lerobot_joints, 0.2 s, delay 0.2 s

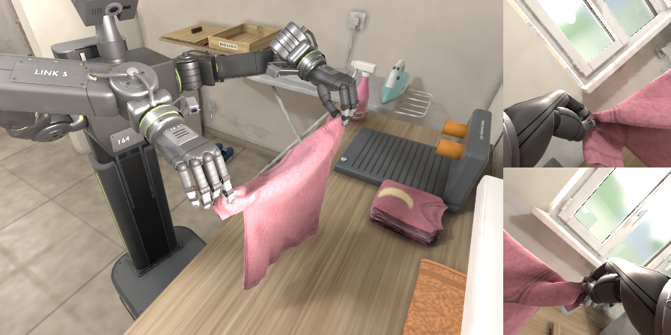R joints 138 32 -123 101 63 -54 83, 626 -119 339, 47 0 -88, 88 0 47, 0, tips 17 51 98, 20 56 108, 4 31 99, -10 39 102, -23 40 92. L joints 98 51 -70 103 52 -69 54, 626 201 338, 47 -8 -88, -88 0 -47, 0, tips 17 -43 101, 19 -50 107, 6 -41 103, -10 -40 102, -23 -41 92. Torso joints 705. Base. Camera 893 -312 647, -56 55 -62, 70 72 0
{"right_j1.pos": 138.1, "right_j2.pos": 32.2, "right_j3.pos": -123.2, "right_j4.pos": 101.1, "right_j5.pos": 62.5, "right_j6.pos": -53.6, "right_j7.pos": 82.6, "right_grip.pos": 0, "right_thumb_x.pos": 17.1, "right_thumb_y.pos": 51.2, "right_thumb_z.pos": 98.5, "right_index_x.pos": 19.5, "right_index_y.pos": 56.2, "right_index_z.pos": 108.4, "right_middle_x.pos": 4.3, "right_middle_y.pos": 31.1, "right_middle_z.pos": 98.6, "right_ring_x.pos": -10.1, "right_ring_y.pos": 38.6, "right_ring_z.pos": 102.1, "right_little_x.pos": -23.1, "right_little_y.pos": 39.6, "right_little_z.pos": 91.7, "left_j1.pos": 97.9, "left_j2.pos": 50.7, "left_j3.pos": -70.1, "left_j4.pos": 103.0, "left_j5.pos": 52.1, "left_j6.pos": -69.5, "left_j7.pos": 54.3, "left_grip.pos": 0, "left_thumb_x.pos": 17.2, "left_thumb_y.pos": -42.5, "left_thumb_z.pos": 100.9, "left_index_x.pos": 18.5, "left_index_y.pos": -49.9, "left_index_z.pos": 106.6, "left_middle_x.pos": 6.0, "left_middle_y.pos": -40.9, "left_middle_z.pos": 103.1, "left_ring_x.pos": -10.5, "left_ring_y.pos": -39.8, "left_ring_z.pos": 102.4, "left_little_x.pos": -22.8, "left_little_y.pos": -41.3, "left_little_z.pos": 92.1, "t1.pos": 705.1, "forward.pos": 0.0, "left.pos": 0.0, "turn_left.pos": 0.0}

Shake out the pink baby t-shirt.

{"right_j1.pos": 134.6, "right_j2.pos": 30.8, "right_j3.pos": -123.3, "right_j4.pos": 96.5, "right_j5.pos": 57.4, "right_j6.pos": -50.9, "right_j7.pos": 83.8, "right_grip.pos": 0, "right_thumb_x.pos": 19.8, "right_thumb_y.pos": 76.2, "right_thumb_z.pos": 76.9, "right_index_x.pos": 14.6, "right_index_y.pos": 16.6, "right_index_z.pos": 90.1, "right_middle_x.pos": 4.3, "right_middle_y.pos": 31.1, "right_middle_z.pos": 98.7, "right_ring_x.pos": -10.1, "right_ring_y.pos": 38.6, "right_ring_z.pos": 102.1, "right_little_x.pos": -22.9, "right_little_y.pos": 40.0, "right_little_z.pos": 91.7, "left_j1.pos": 96.6, "left_j2.pos": 47.8, "left_j3.pos": -70.3, "left_j4.pos": 97.7, "left_j5.pos": 48.8, "left_j6.pos": -65.2, "left_j7.pos": 53.4, "left_grip.pos": 0, "left_thumb_x.pos": 20.1, "left_thumb_y.pos": -74.2, "left_thumb_z.pos": 75.8, "left_index_x.pos": 15.7, "left_index_y.pos": -20.6, "left_index_z.pos": 91.8, "left_middle_x.pos": 3.8, "left_middle_y.pos": -33.6, "left_middle_z.pos": 98.4, "left_ring_x.pos": -10.4, "left_ring_y.pos": -40.6, "left_ring_z.pos": 102.4, "left_little_x.pos": -23.2, "left_little_y.pos": -41.7, "left_little_z.pos": 92.1, "t1.pos": 705.1, "forward.pos": -0.2, "left.pos": 0.0, "turn_left.pos": 0.0}
